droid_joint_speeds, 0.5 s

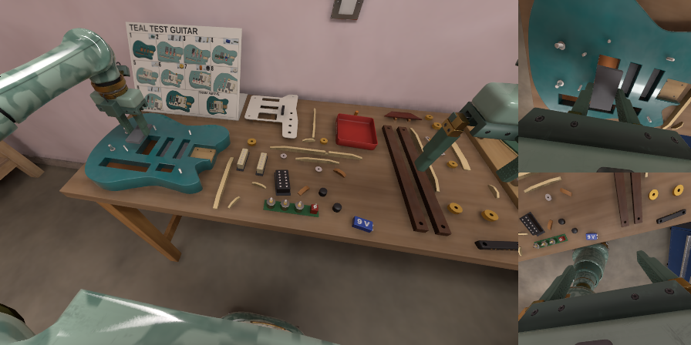R joints 115 61 -88 120 -117 125 -163, 393 -265 1120, 0 0 -100, 0 -100 0, 110. L joints 80 57 -69 74 117 -115 54, 538 444 970, 0 0 -100, 2 -100 0, 40. Torso joints 332. Base. Head 10 52. Camera 142 13 1361, 61 11 -79, 17 -98 0

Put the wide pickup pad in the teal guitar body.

[0.00, 0.00, 0.00, 0.00, 0.00, 0.00, 0.00, 0.00, -0.06, -0.05, 0.01, -0.08, -0.08, 0.09, -0.11, 0.73, 0.000, 0.000, 0.000, 0.000, 0.00, 0.00]
